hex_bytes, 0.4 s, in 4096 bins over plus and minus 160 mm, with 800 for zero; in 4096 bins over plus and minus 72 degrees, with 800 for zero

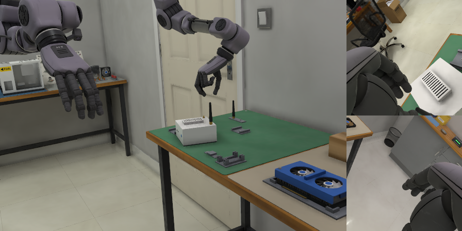R -209 172 754, 0 100 0, 68 0 -73, 96, tips 15 -12 123, 26 105 124, 5 106 125, -16 106 122, -40 102 103. L 116 281 1337, 0 100 1, 100 -1 4, 27, tips 15 -26 124, 22 -68 125, 5 -68 125, -11 -40 66, -27 -38 59. Base. Camera 475, -2 26 96, 100 7 0

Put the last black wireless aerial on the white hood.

800800800800800800000800800800800800800800800800800800800800800800800800800800800800B8B8008008008008008008008008008008008008008008008007FA8BD
